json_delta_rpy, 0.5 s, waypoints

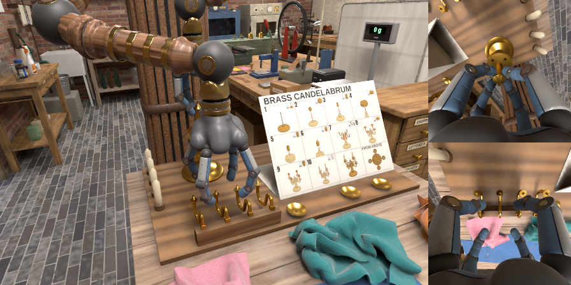R 771 -76 138, 6 0 -100, 71 70 4, 87, tips 0 -54 178, 54 0 179, 0 53 179, -54 0 179. L 506 -51 244, 0 0 -100, 32 -95 0, 26, tips 0 21 180, 23 0 179, 0 -24 180, -23 0 180. Base. Camera 1278 -249 515, -86 27 -44, 32 95 -4

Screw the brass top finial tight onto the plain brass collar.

{"right": {"position": {"x": 0.2, "y": -0.1, "z": -0.1}, "thumb": {"thumb_x": 0.0, "thumb_y": 0.3, "thumb_z": -0.1}, "index": {"index_x": -0.2, "index_y": 0.0, "index_z": -0.1}, "middle": {"middle_x": 0.0, "middle_y": 0.3, "middle_z": -0.1}, "ring": {"ring_x": -0.1, "ring_y": 0.0, "ring_z": -0.1}}, "left": {"position": {"x": -0.1, "y": 0.9, "z": -1.4}, "rotation": {"roll": 0.1, "pitch": 0.2, "yaw": 27.4}, "grip": 0.20, "thumb": {"thumb_x": 0.0, "thumb_y": 7.1, "thumb_z": -0.9}, "index": {"index_x": 6.6, "index_y": 0.0, "index_z": 0.0}, "middle": {"middle_x": 0.1, "middle_y": -6.1, "middle_z": -1.0}, "ring": {"ring_x": -6.1, "ring_y": -0.1, "ring_z": -0.9}}}
